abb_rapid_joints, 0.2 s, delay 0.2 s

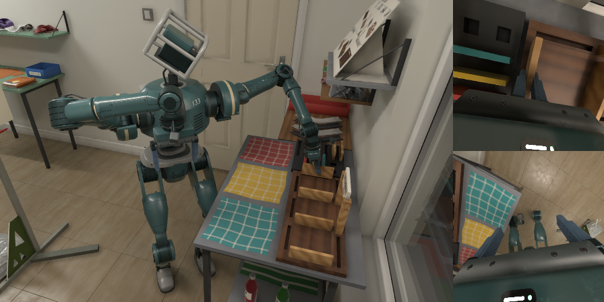R joints 122 32 -94 101 -61 98 -110, 403 -105 1101, 0 0 -100, 0 -100 0, 110. L joints 37 108 -70 111 -109 46 -113, 303 584 819, 22 25 -94, 76 -65 0, 11. Torso joints 343. Base. Camera 1184 -295 1629, -77 36 -52, 41 91 2
T_ROB_R: MoveAbsJ [121.5,32.1,-93.8,100.7,-61.3,97.7,-110.3], vmax, fine, tool0;
T_ROB_R: g_MoveTo 110.0;
T_ROB_L: MoveAbsJ [37.1,108.1,-70.4,110.6,-108.5,45.7,-112.5], vmax, fine, tool0;
T_ROB_L: g_MoveTo 11.2;
Set_torso [342.6];
Set_base [0.0,0.0,0.0];

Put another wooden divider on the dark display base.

T_ROB_L: MoveAbsJ [36.6,107.1,-71.1,110.0,-109.8,44.9,-111.6], vmax, fine, tool0;
T_ROB_L: g_MoveTo 0.2;
